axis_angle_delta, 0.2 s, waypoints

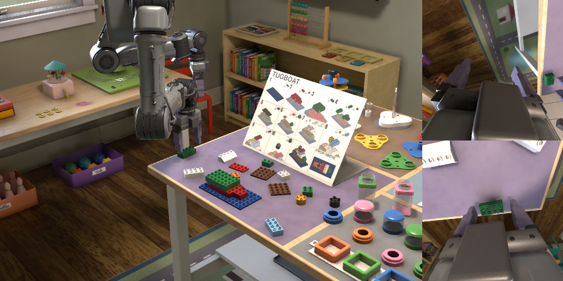R 147 5 55, 0 -1 -100, -83 -56 0, 77. L 233 315 140, 0 0 -100, 0 -100 0, 94. Base. Camera -49 -1820 952, 14 89 -44, 99 -17 -3

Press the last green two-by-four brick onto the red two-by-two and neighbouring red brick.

right position: -0.4 1.7 -0.9; rotation: 0.99 0.09 0.12 0.3
left position: 0.0 0.0 0.0
base: 0.0 0.0 0.0
